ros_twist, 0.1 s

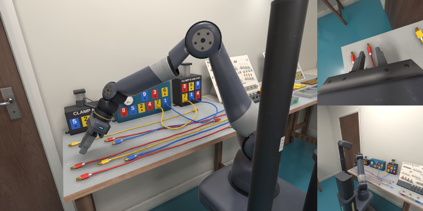R 369 510 69, 2 63 -77, 100 -3 0, 32. Base. Camera -254 509 398, 85 -42 -33, -47 -88 -7

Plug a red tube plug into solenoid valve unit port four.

twist: {linear: {x: -0.026, y: 0.043, z: -0.049}, angular: {x: 0.02, y: 0.02, z: 0.04}}
gripper: {position: 0.032}
cmd_vel: {linear: {x: 0.000, y: 0.000}, angular: {z: 0.00}}
